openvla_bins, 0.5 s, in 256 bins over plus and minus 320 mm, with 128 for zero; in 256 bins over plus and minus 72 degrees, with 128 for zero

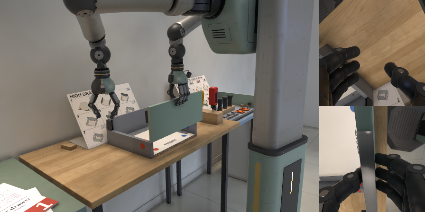R 87 -22 1268, 3 97 25, 76 14 -63, 10, tips 0 -17 145, 23 11 146, 0 11 146, -23 10 146. L -215 31 1074, 3 97 25, -99 6 -11, 36, tips 0 28 145, 23 -26 146, 0 -26 146, -23 -26 146. Base. Camera 521, -4 -97 -24

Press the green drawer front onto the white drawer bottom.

128 150 134 129 128 129 0 128 128 128 128 128 128 128 128 128 128 128 128 128 128 128 128 128 128 74 128 128 128 128 128 128 128 128 128 128 128 128 128 128 128
